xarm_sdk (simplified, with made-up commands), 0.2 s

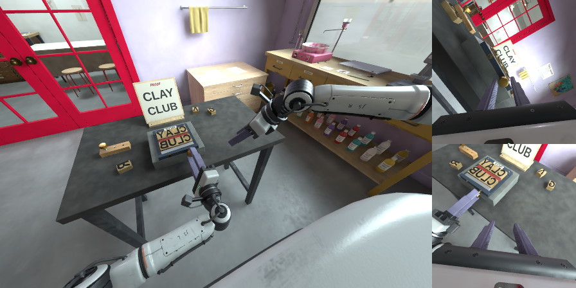R 490 -284 121, 50 29 -82, 50 -87 0, 54. L 535 -108 60, 100 0 1, -1 -35 94, 37. Base. Camera 144 -35 495, 65 -30 -70, -42 -91 0
right.set_servo_cartesian([490.3, -283.9, 121.4, -179.9, -35.0, 30.0])
right.set_gripper_position(358)
left.set_servo_cartesian([535.0, -108.4, 59.9, 89.5, -20.3, 90.2])
left.set_gripper_position(244)
base.move(0.0, 0.0, 0.0)

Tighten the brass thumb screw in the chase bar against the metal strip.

right.set_servo_cartesian([490.3, -283.8, 121.7, -179.9, -35.0, 30.0])
left.set_servo_cartesian([535.1, -108.1, 59.9, 89.6, 8.3, 89.9])
base.move(-0.1, 0.0, 0.0)
